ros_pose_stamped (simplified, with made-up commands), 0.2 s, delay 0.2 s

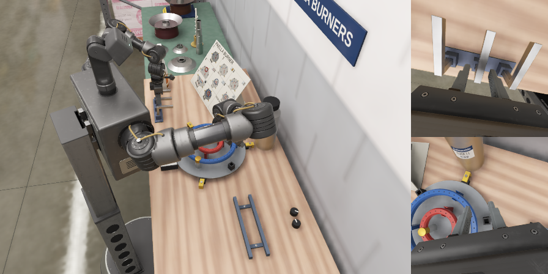R 528 -162 1069, 49 10 -87, 21 -98 0, 36. L 391 430 978, -5 2 -100, -36 -93 0, 40. Base. Camera -119 -965 2138, 36 61 -71, 86 -52 -1
right_pose: {position: {x: 0.5284, y: -0.1619, z: 1.0689}, orientation: {x: -0.961, y: -0.101, z: -0.258, w: 0.027}}
right_gripper: {position: 0.0358}
left_pose: {position: {x: 0.3914, y: 0.4304, z: 0.9780}, orientation: {x: -0.982, y: 0.185, z: 0.028, w: 0.006}}
left_gripper: {position: 0.0398}
base: {forward: 0.0000, left: 0.0000, turn_left: 0.000}

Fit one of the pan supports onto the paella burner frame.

right_pose: {position: {x: 0.5285, y: -0.1618, z: 1.0688}, orientation: {x: -0.961, y: -0.100, z: -0.258, w: 0.027}}
left_pose: {position: {x: 0.3915, y: 0.4306, z: 0.9778}, orientation: {x: -0.982, y: 0.185, z: 0.028, w: 0.006}}
left_gripper: {position: 0.0000}
